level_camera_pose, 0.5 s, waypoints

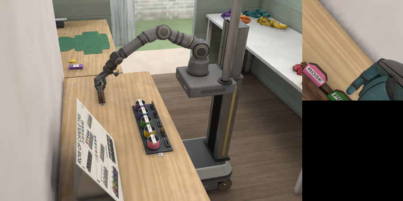R -295 920 1598, 0 100 0, -98 0 -21, 8, tips 12 24 105, 13 54 105, 5 37 62. Base. Camera 971, 1 53 85, 100 -1 0
R426730650500600500402500479008t500500500i500500500m500500500 B500500500

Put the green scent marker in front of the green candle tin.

R426732650500600500402500479008
